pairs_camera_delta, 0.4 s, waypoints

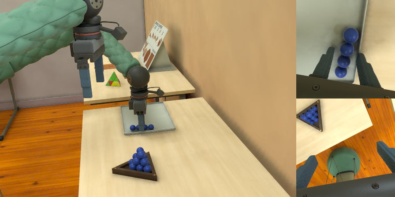R -137 -35 867, 5 93 36, -12 36 -93, 110. L -26 110 1395, 6 93 36, -3 36 -93, 42. Camera 1389, -6 -93 -36

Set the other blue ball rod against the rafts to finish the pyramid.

R: position x=+0 y=+0 z=+0 rotation rx=+0.0 ry=+0.0 rz=-0.1 | L: position x=+0 y=+3 z=+1
